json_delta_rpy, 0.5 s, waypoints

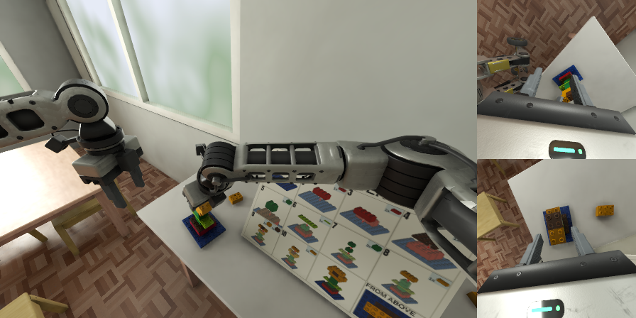R 442 143 893, 32 35 -88, 73 -68 0, 56. L 383 292 969, 1 0 -100, 100 -5 1, 55. Base. Camera 128 10 1257, 82 9 -57, 11 -99 0

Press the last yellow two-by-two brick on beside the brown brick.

{"right": {"position": {"x": -10.4, "y": -65.8, "z": 84.4}, "rotation": {"roll": -0.3, "pitch": 0.1, "yaw": -0.6}}, "left": {"position": {"x": 0.8, "y": -0.4, "z": -0.2}}}
